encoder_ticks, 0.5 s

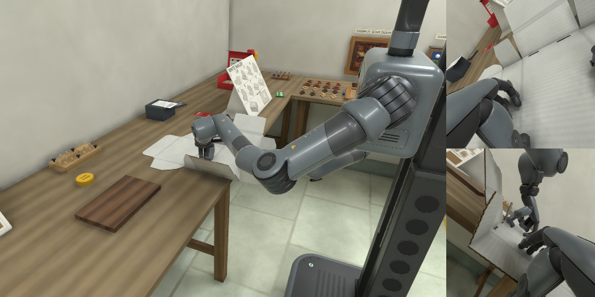R joints -14 13 -57 106 -65 -57 75, 419 11 774, 47 -1 -88, 88 -1 47, 92, tips 17 -8 123, 29 101 125, 6 102 124, -17 101 121. L joints 43 31 -48 84 64 -59 -22, 606 31 781, -1 3 -100, -39 92 3, 28, tips 17 -15 108, 27 -76 107, 6 -44 75, -13 -40 67. Torso joints 624. Base. Camera 182 955 1395, 32 -82 -47, -93 -38 2
1891,2194,1403,3254,1304,1397,2906,92,17,-8,123,29,101,125,6,102,124,-17,101,121,2532,2398,1502,3008,2776,1378,1794,28,17,-15,108,27,-76,107,6,-44,75,-13,-40,67,624,0,0,2048

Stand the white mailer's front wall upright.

1892,2194,1406,3256,1311,1397,2901,91,17,-6,124,29,100,125,6,100,124,-17,100,121,2530,2392,1495,2994,2772,1383,1790,31,17,-15,109,27,-81,113,6,-44,75,-13,-40,67,624,0,0,2048
